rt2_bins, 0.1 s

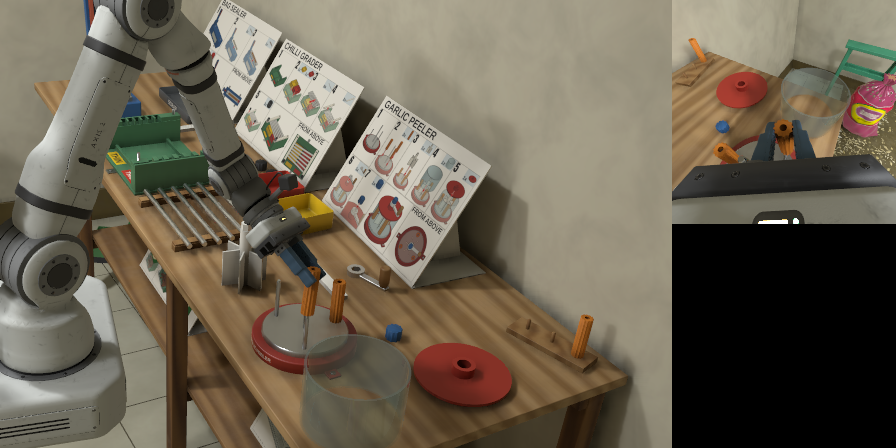R 496 13 179, 48 -66 -57, -76 -65 11, 22. Camera 57 -1136 933, 34 82 -47, 94 -33 9

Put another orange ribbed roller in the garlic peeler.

0 127 127 127 133 123 128 252
